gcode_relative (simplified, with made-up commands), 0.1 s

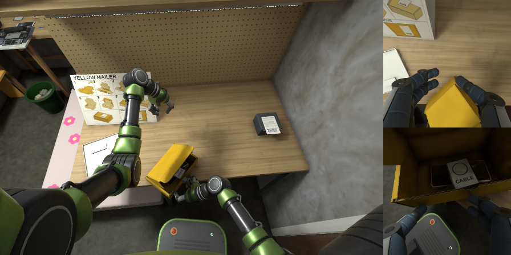R 323 63 43, 38 49 -78, 80 -60 1, 75, tips 0 -46 146, 12 45 147, -12 45 147. L 630 187 227, 5 0 -100, 11 -99 0, 30, tips 0 24 145, 12 -23 147, -12 -23 147. Base. Camera 101 5 974, 51 4 -86, 7 -100 0

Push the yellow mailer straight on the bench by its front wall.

T1 G91 G1 X4.7 Y5.8 Z0.2 A0.0 B0.0 C-1.6 S75.1
T2 G91 G1 X0.0 Y0.0 Z0.0 A0.0 B0.0 C0.0 S30.5
